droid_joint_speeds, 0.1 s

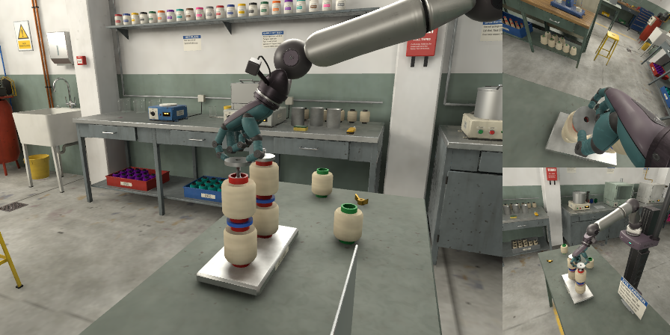R joints -34 53 -25 59 24 39 23, 720 283 262, -7 29 -96, 98 -13 -12, 30, tips 16 16 110, 16 77 109, 6 45 63, -10 43 56, -22 42 51. Torso joints 810. Base. Camera 399 922 456, 40 -88 -28, -91 -41 -1

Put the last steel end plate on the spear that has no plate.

[-0.03, -0.01, 0.00, 0.06, 0.00, -0.04, 0.01, 0.84, 0.000, 0.000, 0.000, 0.000, 0.000, 0.000, 0.000, 0.000, 0.000, 0.000, 0.000, 0.000, 0.000, 0.000, 0.000, 0.000, 0.000, 0.000, 0.00]
